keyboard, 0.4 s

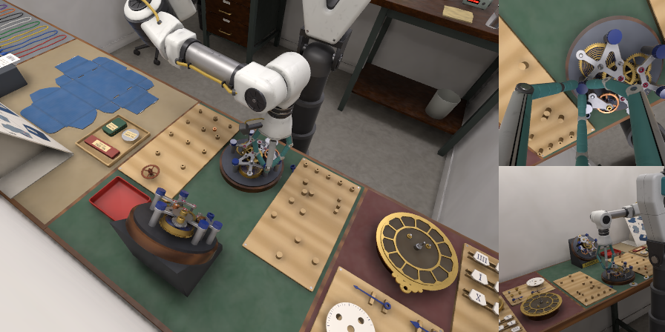R 99 611 473, 0 100 0, 14 0 99, 15, tips 0 -13 199, 12 7 199, -12 7 199. Camera 1547, 6 79 61, 100 -8 0

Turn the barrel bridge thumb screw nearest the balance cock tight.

> e45 x14 thumb 0 -1 1 index 0 -2 1 middle 2 -1 -1
